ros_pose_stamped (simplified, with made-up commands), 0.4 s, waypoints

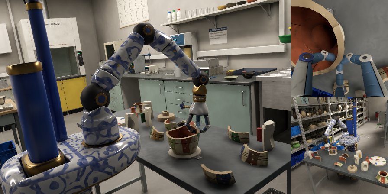R 492 -87 80, -15 3 -99, 96 -25 -16, 6, tips 0 -19 131, 5 4 130, -6 4 130. Base. Camera -279 -873 499, 53 82 -20, 82 -56 -13
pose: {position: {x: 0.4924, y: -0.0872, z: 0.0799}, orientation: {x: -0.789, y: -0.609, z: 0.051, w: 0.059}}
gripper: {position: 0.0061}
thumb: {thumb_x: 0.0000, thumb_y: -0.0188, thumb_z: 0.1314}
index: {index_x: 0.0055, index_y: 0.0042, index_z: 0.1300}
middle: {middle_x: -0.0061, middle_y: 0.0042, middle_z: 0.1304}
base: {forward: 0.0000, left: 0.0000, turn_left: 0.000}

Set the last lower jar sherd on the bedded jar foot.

pose: {position: {x: 0.4921, y: -0.0868, z: 0.0756}, orientation: {x: -0.789, y: -0.609, z: 0.051, w: 0.061}}
gripper: {position: 0.0000}
thumb: {thumb_x: 0.0000, thumb_y: -0.0078, thumb_z: 0.1244}
index: {index_x: -0.0065, index_y: -0.0038, index_z: 0.1191}
middle: {middle_x: 0.0060, middle_y: -0.0038, middle_z: 0.1194}
base: {forward: 0.0000, left: -0.0001, turn_left: 0.000}
